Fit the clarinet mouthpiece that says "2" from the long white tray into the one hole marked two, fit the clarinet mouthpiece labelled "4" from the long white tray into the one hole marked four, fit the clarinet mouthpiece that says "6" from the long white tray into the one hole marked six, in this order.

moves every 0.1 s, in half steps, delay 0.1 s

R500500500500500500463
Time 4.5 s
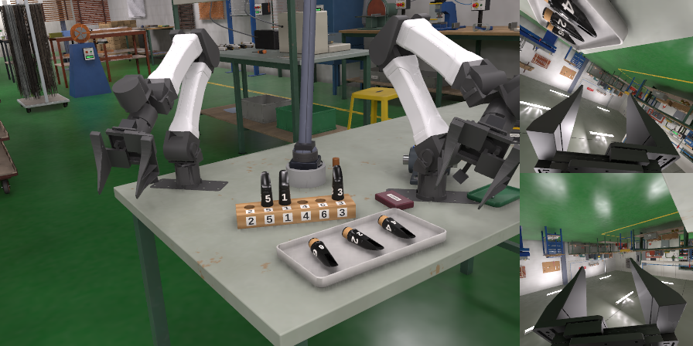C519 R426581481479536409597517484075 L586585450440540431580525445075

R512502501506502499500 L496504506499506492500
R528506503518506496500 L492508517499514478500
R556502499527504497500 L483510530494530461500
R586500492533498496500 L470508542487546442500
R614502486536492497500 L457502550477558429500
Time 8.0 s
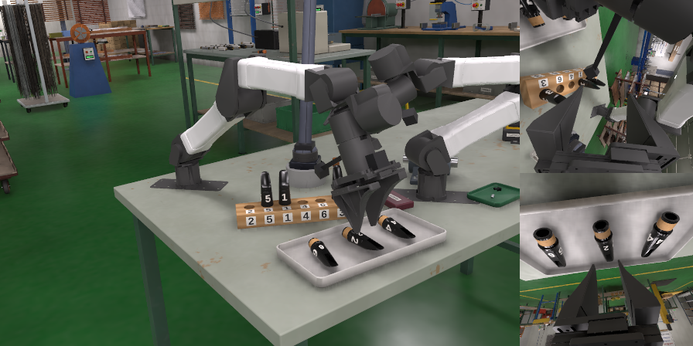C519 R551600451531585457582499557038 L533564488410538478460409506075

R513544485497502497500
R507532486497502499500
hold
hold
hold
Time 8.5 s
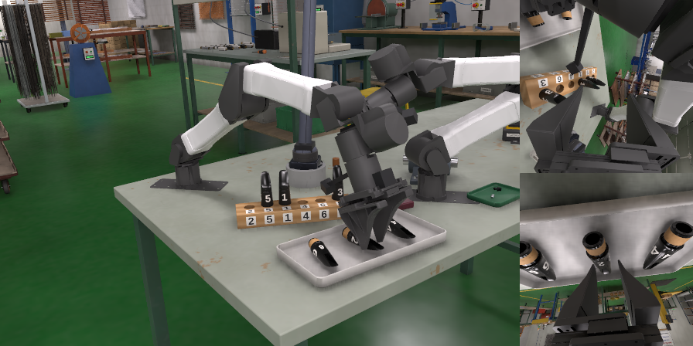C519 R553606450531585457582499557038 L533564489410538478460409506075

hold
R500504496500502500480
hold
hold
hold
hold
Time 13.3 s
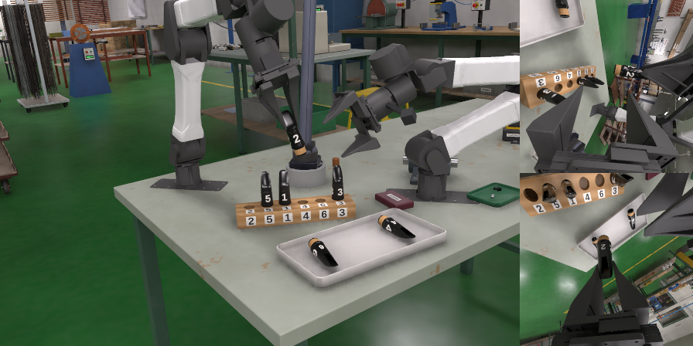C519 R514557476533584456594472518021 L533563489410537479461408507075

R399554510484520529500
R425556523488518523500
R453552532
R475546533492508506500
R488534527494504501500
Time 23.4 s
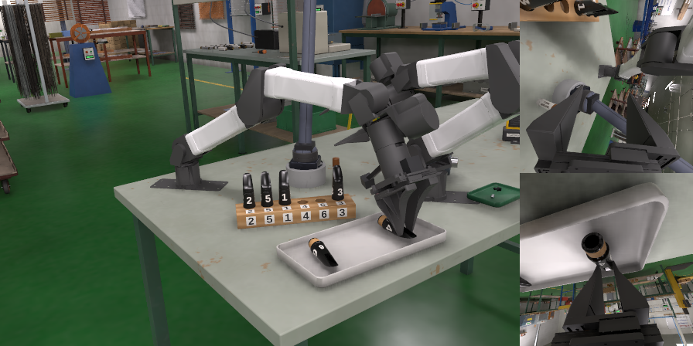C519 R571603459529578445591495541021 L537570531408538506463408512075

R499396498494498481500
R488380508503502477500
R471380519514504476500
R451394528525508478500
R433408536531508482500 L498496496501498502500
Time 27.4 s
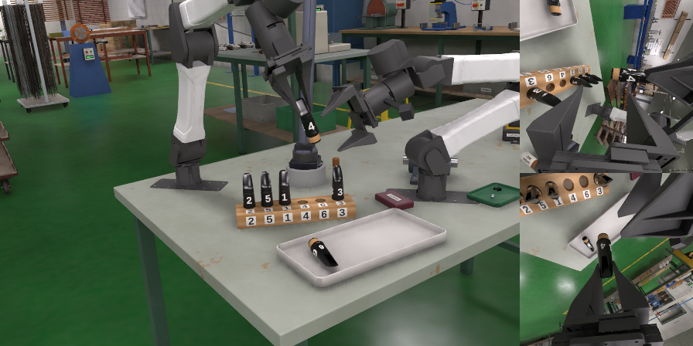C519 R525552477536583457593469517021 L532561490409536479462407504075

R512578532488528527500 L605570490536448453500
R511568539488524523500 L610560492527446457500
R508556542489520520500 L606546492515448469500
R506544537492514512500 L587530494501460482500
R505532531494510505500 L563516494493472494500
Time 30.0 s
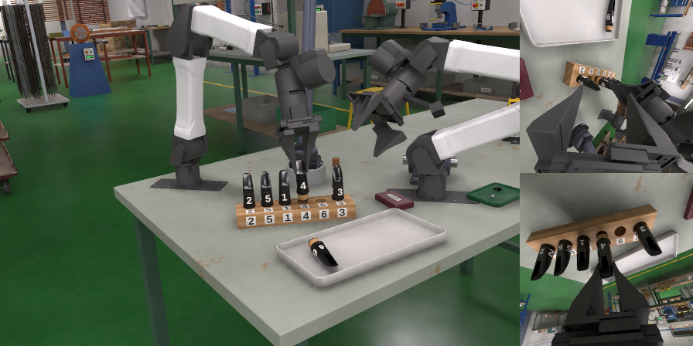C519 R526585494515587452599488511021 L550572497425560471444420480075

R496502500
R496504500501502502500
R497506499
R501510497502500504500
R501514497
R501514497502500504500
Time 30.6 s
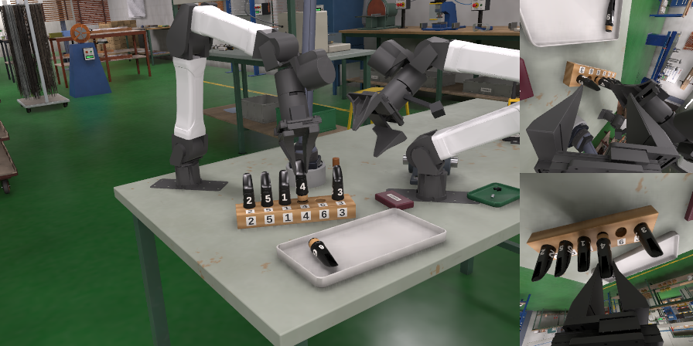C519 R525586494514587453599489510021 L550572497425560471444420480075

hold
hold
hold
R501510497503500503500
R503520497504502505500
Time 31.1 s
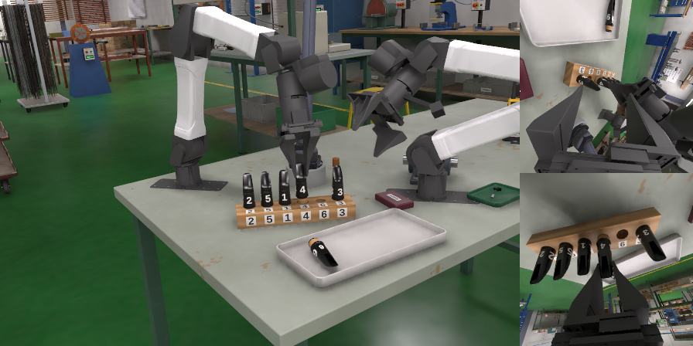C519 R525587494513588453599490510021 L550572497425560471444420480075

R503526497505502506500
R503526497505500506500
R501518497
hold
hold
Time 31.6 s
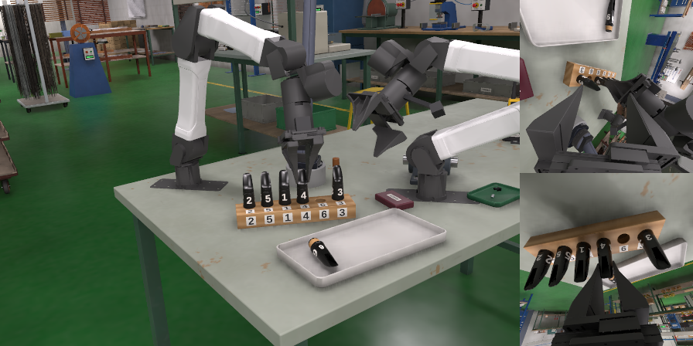C519 R526590493510589456599493510021 L550572497425560471444420480075

R500508500501500502510
R502508499501500502504
hold
hold
hold
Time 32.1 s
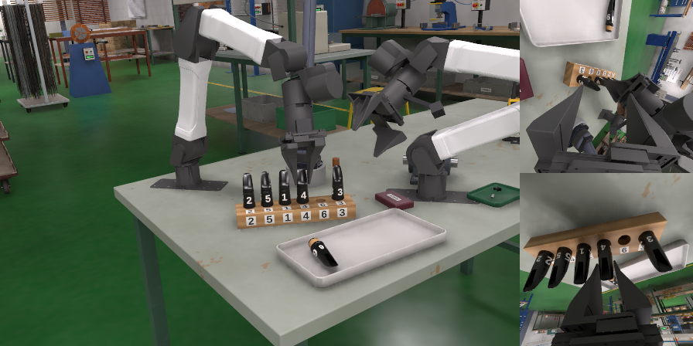C519 R526591493510589456599494510025 L550572497425560471444420480075

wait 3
R486482508502500505500
R475460513507498510500
R476428506508494512500
R483408490507488510500
R497420453503482507500
R505454417501478506500
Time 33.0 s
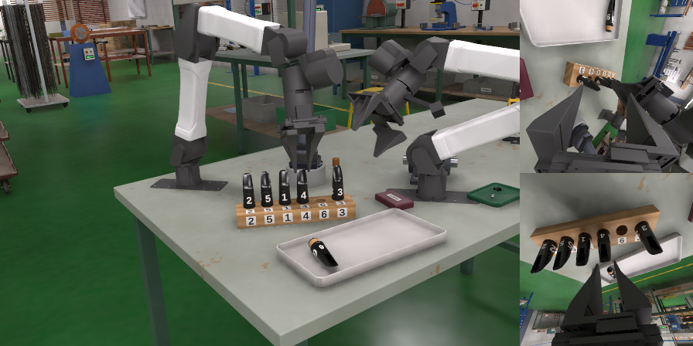C519 R526580491511589456599494511025 L550572497425560471444420480075

R511490388498476505500
R515514371497476503500
R514528369497478503500
R511538372497478503500
R508548380500478504500
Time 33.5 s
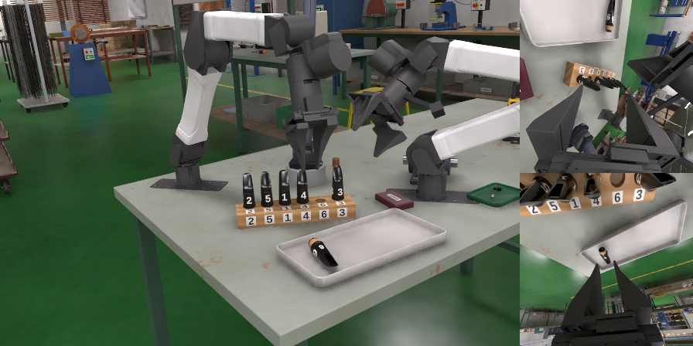C519 R528578468513588454598496519025 L550572497425560471444420480075

R504556386500480504500
R507562394499482503500
R510564404498484501500
R510564423498488501500
R509560441
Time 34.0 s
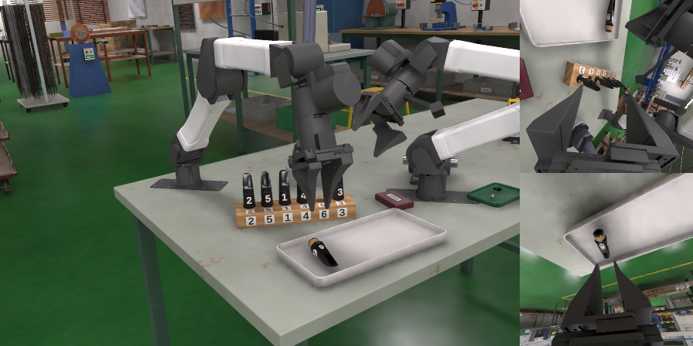C519 R530588446516587453596497527025 L550572497425560471444420480075

R504548461501494502500
R505534472
R503520483500498500500
hold
hold
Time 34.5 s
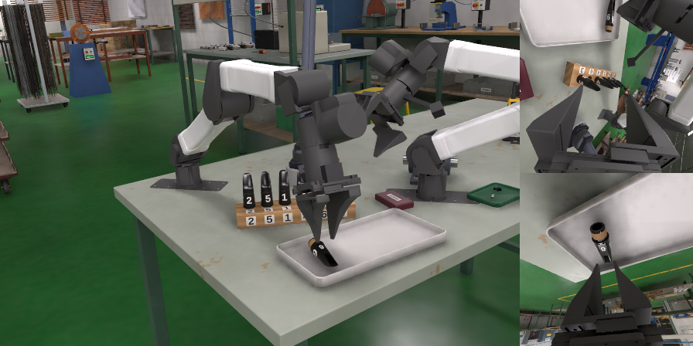C519 R530596439516587453596498528025 L550572497425560471444420480075

hold
R504522489499498498513
R504542480497498497500
R504556479
R506556480497498497500
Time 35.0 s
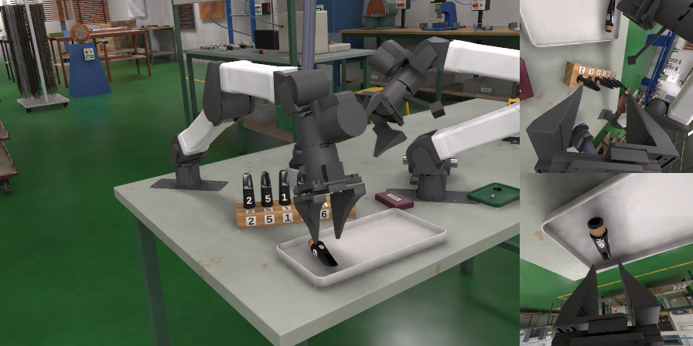C519 R530599438515587454596498528038 L550572497425560471444420480075

R507540482497496497500
R507528486497496499500
hold
R503512497500498500500
hold
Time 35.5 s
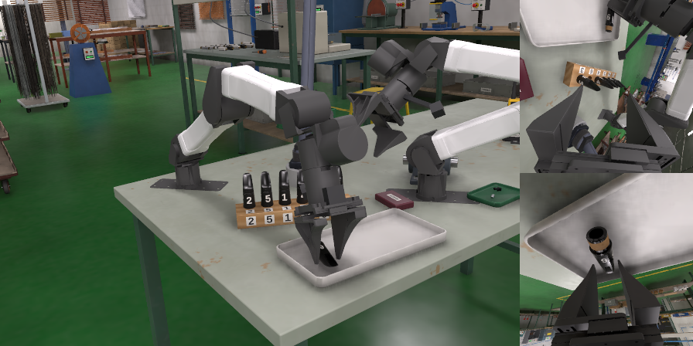C519 R530606437515587454596498528038 L550572497425560471444420480075

hold
R501504497500498500480
hold
hold
hold
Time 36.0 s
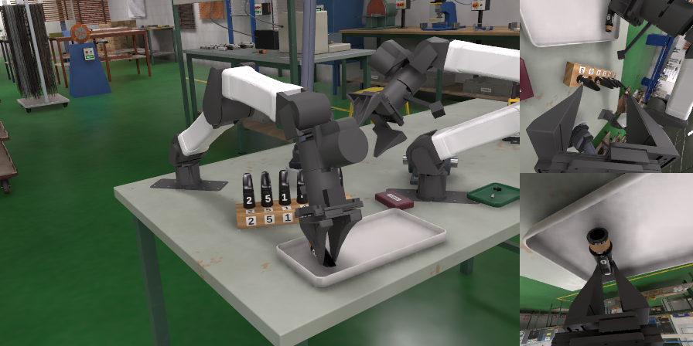C519 R530606436515587454596498528021 L550572497425560471444420480075

hold
R502504499500498500496
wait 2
R498482514504500498508
R494458531507502497500 L498498496496502500500
R493420549511502484500 L485496511499512498500
R496388561513504470500 L469492525504524498500
R503376575513504459500 L447482533507536501500
R512376586512504453500 L425466533507544510500
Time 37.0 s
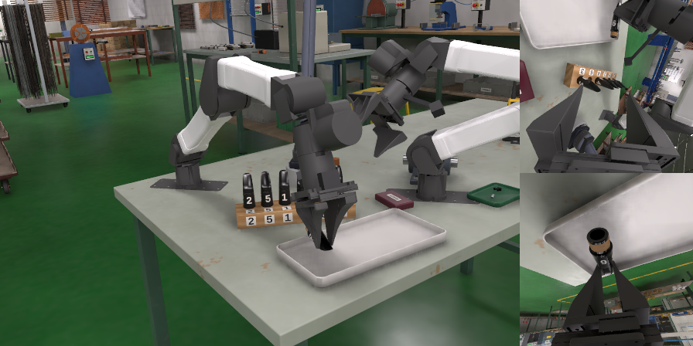C519 R529595442521587455596492528021 L549571497425559472443420482075

R518384604511504451500 L406440520498548525500
R522390613511504451500 L395418505486548541500
R524400618511504456500 L399416490471542548500
R526408618513506459500 L414426479463532549500
R536422600512506468500 L441452480466520537500
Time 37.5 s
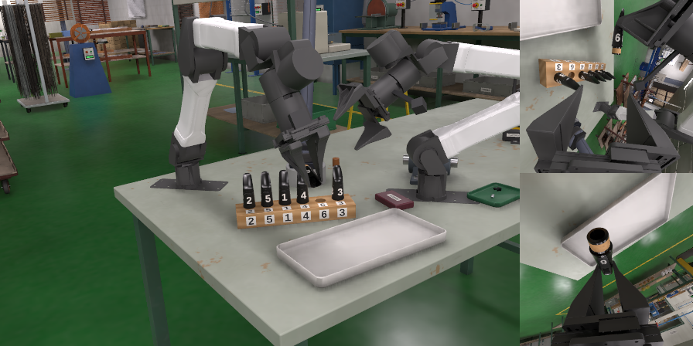C519 R529574462540583460591468525021 L537564492414547479453412492075

R543436577 L464476483476510524500
R545458548505504487500 L479486492
R539474529504502494500
R525484513 L491492500498502505500
hold
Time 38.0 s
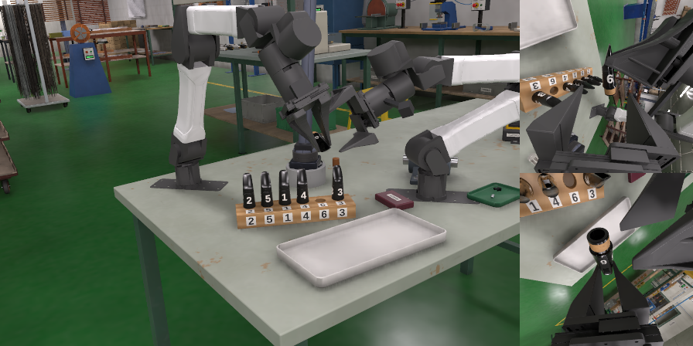C519 R536564474549579463587457524021 L532561489409535478463407506075

hold
hold
R508490518507504506500
R515470533510504509500
R505446535510500509500 L497496503
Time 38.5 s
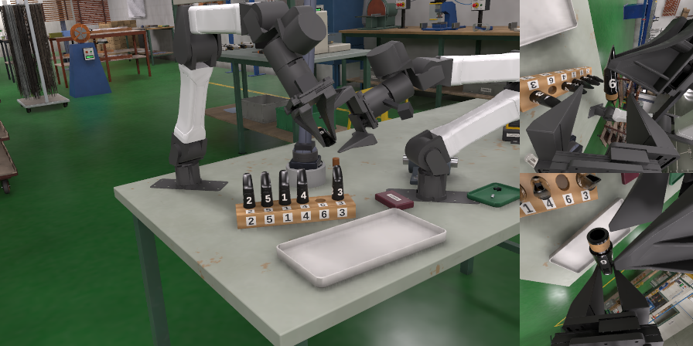C519 R539562475549579463587456523021 L531561489409535478463407508075

R479432531508498507500
R459430531505498506500
R454434538504498505508
R463454540503500503500
R471468537
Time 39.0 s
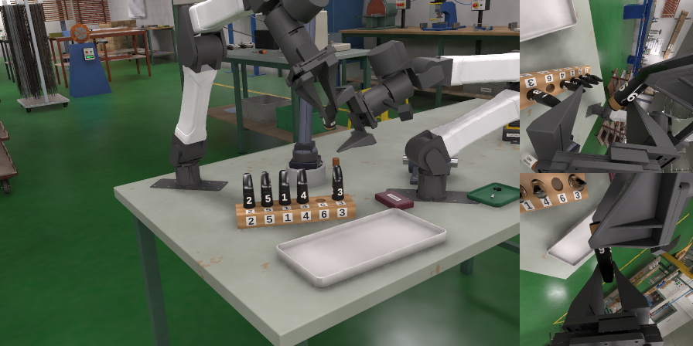C519 R538548478550578462587456524022 L531560489408534479464407507075

R479484521501498502500
R480494500500496500500
R475504489499496503500
R464510483496498506500
R446518478495504518500
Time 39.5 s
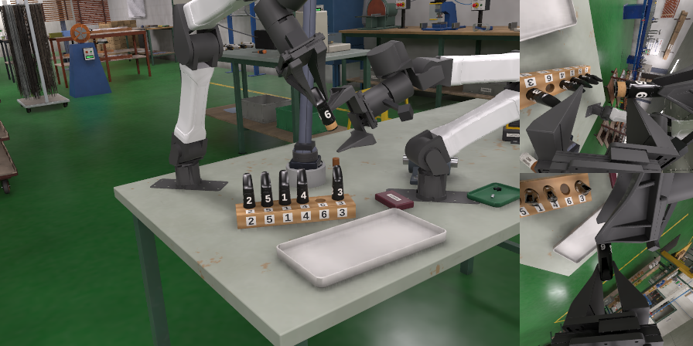C519 R533545479549578462587457524021 L531560489408534479464407507075

R436528474492512526500 L504502498504498498500
R452542476490520531500 L519522503511494486500
R476558486491524533500 L536542508521490473500
R502562504491526535500 L557552520530486460500
R523558516492526532500 L574554533534482450500
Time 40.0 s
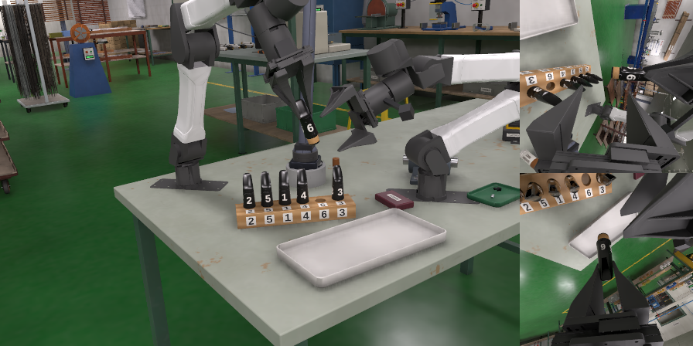C519 R526553477534584458594471519021 L532561491410538481461408502075

R532556523492524532500 L578542542531482451500
R532558527492524532500 L578530542522480457500
R526558534494522531500 L571520536509480467500
R517556538493518529500 L562508531502482479500
R509550540494516525500 L553500531494486492500
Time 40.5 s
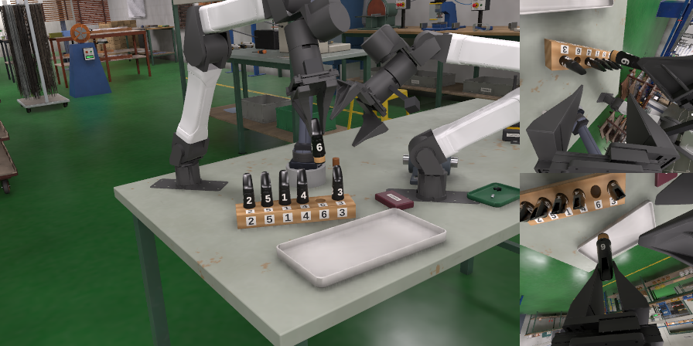C519 R534564484515587454599489511021 L541565505422562491439421488075

R504542538 L545494532493490503500
R505534531493510510500 L540490535491496510500
R506526524495506502500 L532488532491502515500
R507516516 L523488527491504515500
R507508510496502495500 L514490518492506512500
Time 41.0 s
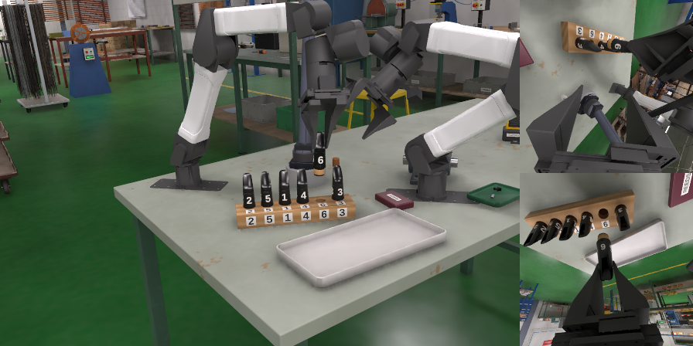C519 R536572492504588452600499508021 L548566518423563496437423495075

R506504504 L508492507
L504492498
R503496497 L500492496498496505500
L499492492
R505496496496502495504
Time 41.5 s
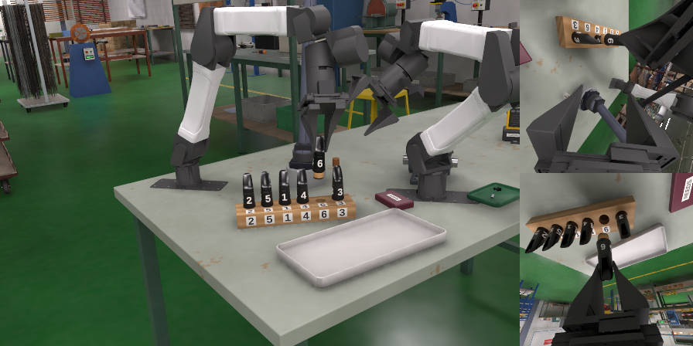C519 R536574493505588452600499508021 L549565520421561496439421499075

R519510494494502487500
R530524493494502476500
R530536493494502472500
R524540496494502472500
R519536498
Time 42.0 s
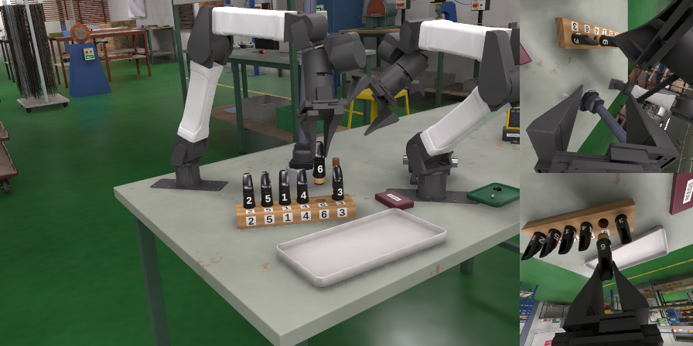C519 R536579494508587451600495508021 L549565520421561496439421499075

R513530499
R508520499498502486500
R507512497500502489500
R505506498
R506502499500502496500
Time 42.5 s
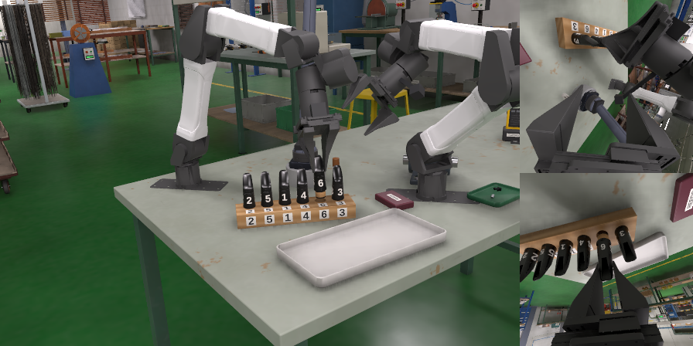C519 R535585495513586450599489507021 L549565520421561496439421499075

R504500500
R506498499
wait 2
R502498499499500498500
R497498499
R497500499500500500500
R499504498
R503508497501500502500
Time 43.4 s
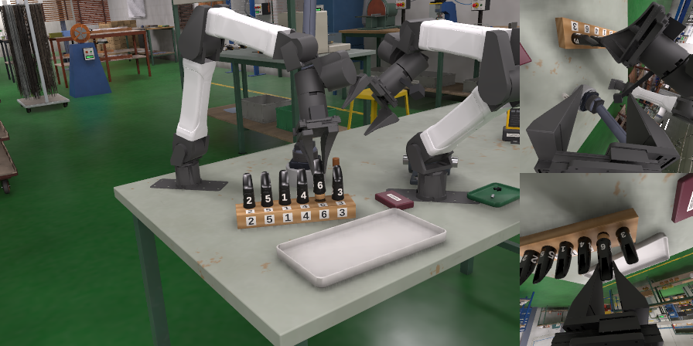C519 R535586495513586451599489507021 L549565520421561496439421499075

R505512496
R505512496
hold
hold
R504502498500500500500
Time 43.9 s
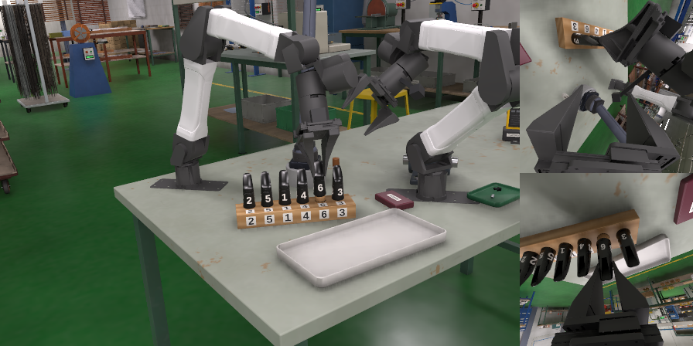C519 R535587494512586451599490507021 L549565520421561496439421499075

hold
hold
R503510497502500504500
R502518495502500505500
R502524495503500507500
R503524497
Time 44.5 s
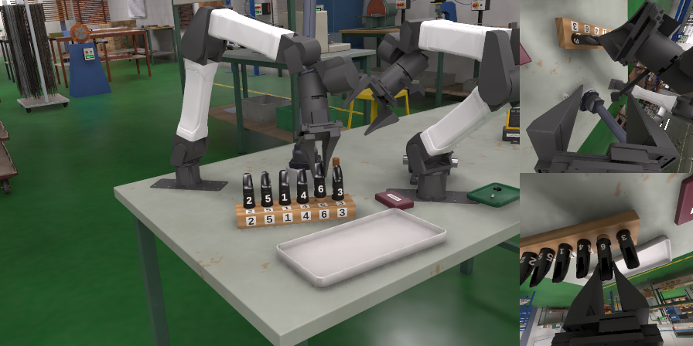C519 R536589494511587452599492507021 L549565520421561496439421499075

R503518497502500504500
hold
hold
R501506497501500502510
R501506497501500502504
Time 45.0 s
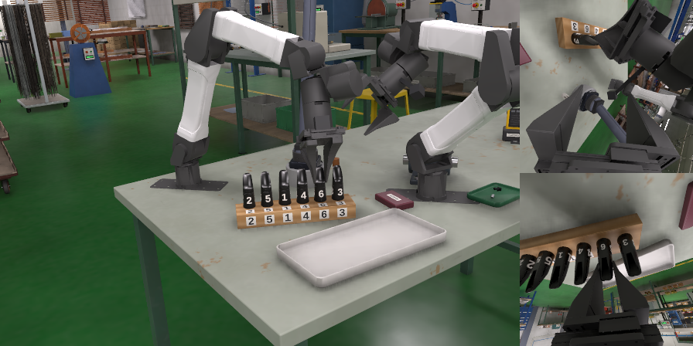C519 R536591494509588453600493507025 L549565520421561496439421499075

hold
hold
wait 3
R485480507503500507500
R477456512505500511500
R484424507503500507500
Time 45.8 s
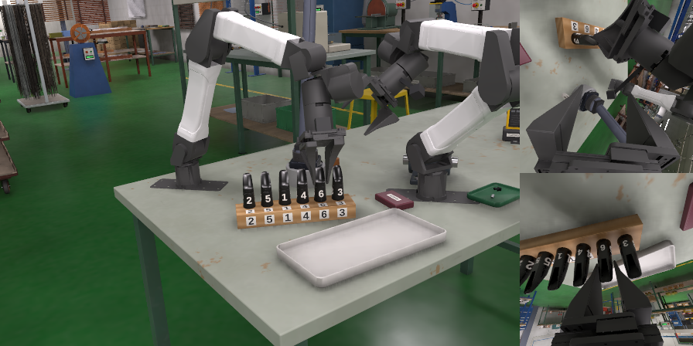C519 R536591494509588453600494507025 L549565520421561496439421499075

R492406501500500504500
R494422501499500503500
R490454502
hold
hold
